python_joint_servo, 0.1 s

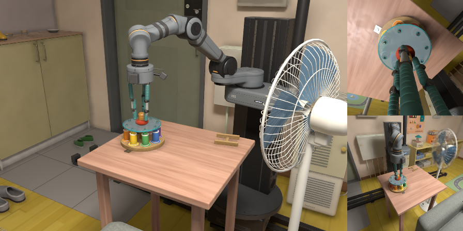R joints 25 -15 43 61 -27 90 -32, 653 -148 115, 1 0 -100, -9 -100 0, 36. Torso joints 628. Base. Camera 1428 682 550, -71 -61 -36, -65 76 0
arm.servo_j([0.437, -0.258, 0.746, 1.068, -0.466, 1.573, -0.557])
arm.gripper.move(0.036)
torso.move(0.628)
base.move(0.000, 0.000, 0.000)

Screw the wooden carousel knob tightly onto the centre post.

arm.servo_j([0.463, -0.295, 0.756, 1.048, -0.477, 1.591, -1.006])
